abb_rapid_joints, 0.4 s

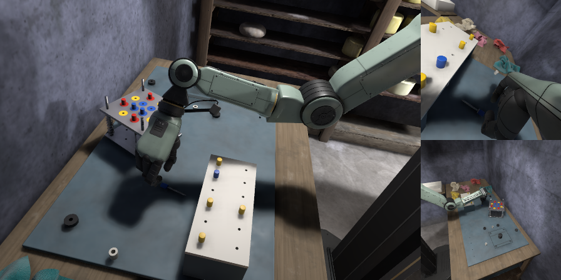R joints -7 34 68 34 -87 -64, 687 201 938, -1 0 -100, 26 96 0, 11, tips 22 35 128, 24 78 130, 8 53 89, -13 49 79. Torso joints 732. Base. Camera 547 664 1493, 5 -75 -66, -98 -17 12
MoveAbsJ [-7.4,34.1,68.2,33.9,-87.0,-64.4], vmax, fine, tool0;
g_MoveTo 10.7;
Set_thumb [22.2,35.2,128.2];
Set_index [23.7,77.5,130.3];
Set_middle [7.9,52.5,89.3];
Set_ring [-13.1,48.6,79.3];
Set_torso [732.4];
Set_base [0.0,0.0,0.0];

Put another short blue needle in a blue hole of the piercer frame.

MoveAbsJ [-7.4,34.5,61.4,34.7,-82.9,-69.7], vmax, fine, tool0;
g_MoveTo 10.8;
Set_thumb [22.2,35.1,128.2];
Set_index [23.7,77.5,130.2];
Set_middle [7.9,52.7,89.1];
Set_ring [-13.2,48.2,78.5];
